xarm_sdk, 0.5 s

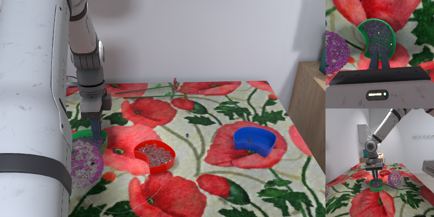R 22 590 41, 0 -10 -100, 0 100 -10, 8. Camera 182 -152 590, 2 84 -54, 100 -3 -1
arm.set_servo_cartesian([21.9, 589.6, 41.4, -174.4, 0.1, 179.9])
arm.set_gripper_position(58)

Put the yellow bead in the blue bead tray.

arm.set_servo_cartesian([21.8, 589.7, 60.7, -174.5, 0.1, 179.9])
arm.set_gripper_position(64)
